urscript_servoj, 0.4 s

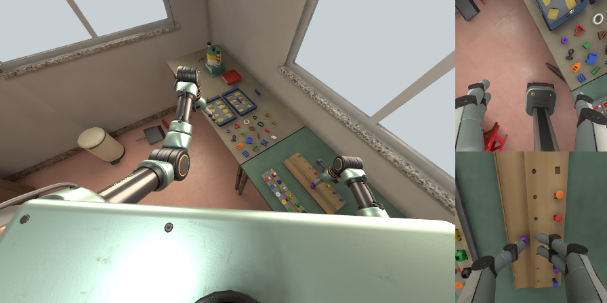R joints -7 34 85 33 -76 53, 379 -462 70, 3 -4 -100, 57 -82 5, 17, tips 0 -18 145, 12 17 147, -12 17 147. L joints 38 -9 70 -8 -108 93, 598 164 262, 0 0 -100, 0 -100 0, 126, tips 0 75 145, 12 -74 147, -12 -74 147. Torso joints 890. Base. Camera 118 1 853, 47 3 -88, 5 -100 0
servoj([-0.1260, 0.5988, 1.4772, 0.5678, -1.3313, 0.9208]) # right
rq_move(220) # right
set_thumb([0.000, -0.018, 0.145]) # right
set_index([0.012, 0.017, 0.147]) # right
set_middle([-0.012, 0.017, 0.147]) # right
servoj([0.6592, -0.1590, 1.2224, -0.1316, -1.8850, 1.6279]) # left
rq_move(0) # left
set_thumb([0.000, 0.075, 0.145]) # left
set_index([0.012, -0.074, 0.147]) # left
set_middle([-0.012, -0.074, 0.147]) # left
set_torso([0.890])
set_base([0.000, 0.000, 0.0000])

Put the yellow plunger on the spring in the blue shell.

servoj([-0.1106, 0.7132, 1.2993, 0.7147, -1.2162, 0.7923]) # right
rq_move(221) # right
set_middle([-0.012, 0.016, 0.147]) # right
set_base([0.000, 0.000, -0.0002])
